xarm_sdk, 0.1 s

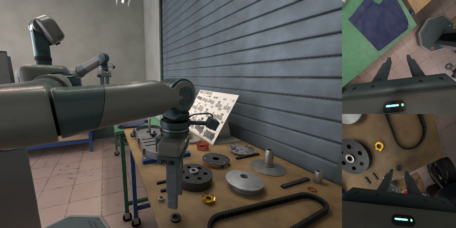R 190 -686 890, 0 0 -100, -85 -52 0, 42. L 487 379 1065, 0 0 -100, -80 -60 0, 56. Base. Camera -85 -962 1188, 67 71 -21, 72 -69 -1
right.set_servo_cartesian([189.7, -685.7, 889.6, -179.9, 0.2, -58.7])
right.set_gripper_position(277)
left.set_servo_cartesian([486.7, 378.9, 1065.3, -179.9, 0.1, -53.3])
left.set_gripper_position(371)
base.move(0.0, 0.0, 0.0)

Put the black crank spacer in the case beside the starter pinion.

right.set_servo_cartesian([189.2, -687.1, 871.8, -180.0, -0.2, -58.9])
left.set_servo_cartesian([487.1, 379.1, 1065.5, -179.9, 0.1, -53.3])
